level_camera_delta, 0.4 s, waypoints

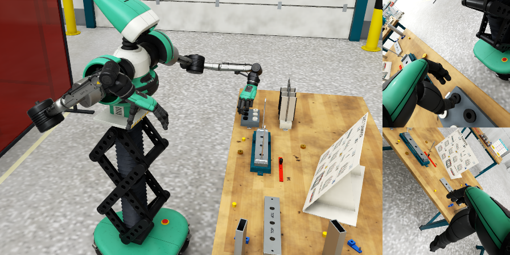R -147 630 1151, -2 100 0, 97 2 22, 96, tips 15 -12 123, 21 106 124, 4 106 125, -13 107 122, -28 104 102. L 274 927 1857, -1 100 -1, 49 1 87, 36, tips 15 -21 124, 24 -72 125, 6 -73 125, -10 -40 66, -21 -39 59. Base. Camera 1012, 0 49 87, 100 0 0

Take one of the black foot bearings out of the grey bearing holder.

R500500500t500500500i500500500m500500500r500500500l500500500 L512537509500500500501t500500500i500500500m500501500l500500500 B500500500
